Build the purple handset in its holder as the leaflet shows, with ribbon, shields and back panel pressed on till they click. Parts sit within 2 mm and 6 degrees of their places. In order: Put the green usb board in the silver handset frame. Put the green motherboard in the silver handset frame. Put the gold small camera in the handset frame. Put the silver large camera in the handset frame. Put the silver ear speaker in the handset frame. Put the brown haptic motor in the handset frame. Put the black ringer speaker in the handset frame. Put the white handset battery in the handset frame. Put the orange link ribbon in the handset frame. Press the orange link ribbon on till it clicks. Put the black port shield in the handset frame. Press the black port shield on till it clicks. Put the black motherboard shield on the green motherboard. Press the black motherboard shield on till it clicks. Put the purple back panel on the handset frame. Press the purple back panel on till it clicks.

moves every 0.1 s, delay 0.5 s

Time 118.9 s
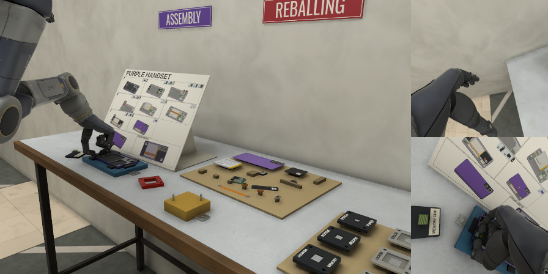C515 R419581490496599491570510571007t518531608i519560609m506545562r490543556l478542551e400532397 L348474565500600500460500408096t515512623i521394624m504394625r487393622l472396602e274465522

R501501500502499498500
R501501500502500498500
R501501500502500498500
R501501500501500499500
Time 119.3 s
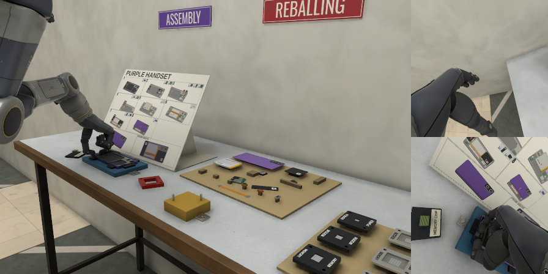C515 R419581491496599491570510571007t518531608i519560609m506545562r490543556l478542551e401532398 L348474565500600500460500408096t515512623i521394624m504394625r487393622l472396602e274465522

hold
hold
Rt500502498i500496498
Rt500501500i500499500
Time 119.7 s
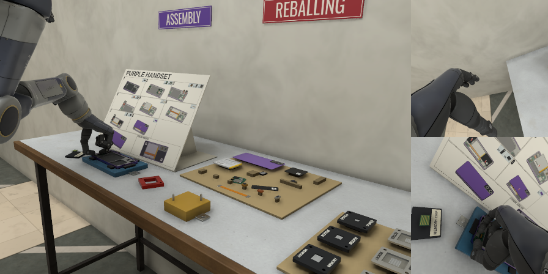C515 R419581491498600493570507571007t517531607i519560609m506545562r490543556l478542551e400531397 L348474565500600500460500408096t515512623i521394624m504394625r487393622l472396602e274465522

Rt500498500i500502500
Rt500497500i500503500
Rt500495501i500505500
Rt500497500
Rt501497500
Rt500497501i499504501
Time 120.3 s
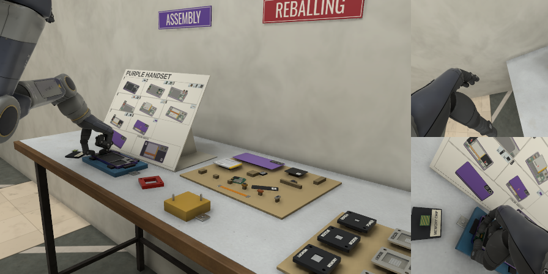C515 R418581491498600494570506571007t517531607i518560609m506545562r490543556l478542551e400531396 L348474565500600500460500408096t515512623i521394624m504394625r487393622l472396602e274465522

R501499499i499504501
R502498499t500498501i499504501
R502494499502500501500i499504501
R504487498506500504500i499505501
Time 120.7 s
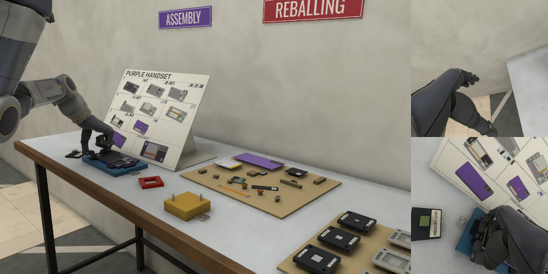C515 R419582491498600493570506571011t517528607i519562608m506545562r490543556l478542551e400531396 L348474565500600500460500408096t515512623i521394624m504394625r487393622l472396602e274465522

R504484495510500506500t500503500i500501500m500499505r500499502l500500502
R504483492513500508500t500504499i500499499m500499506r500498506l501498505
R505486493511500506500m500500506r500498504l501496505
R504493497506500503500m500500506r500498506l501498505
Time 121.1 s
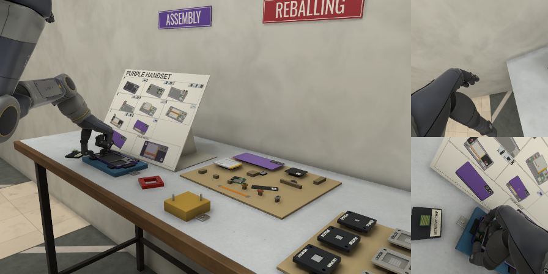C515 R418581491498600493570506571013t517526607i518563608m506545562r490543556l478542551e400531396 L348474565500600500460500408096t515512623i521394624m504394625r487393622l472396602e274465522

R501499499m500500506r500499505l500500503
Ri500499500m500499505r500499505l500500503
Rm500500502r500500502
Rm500500501r500500501
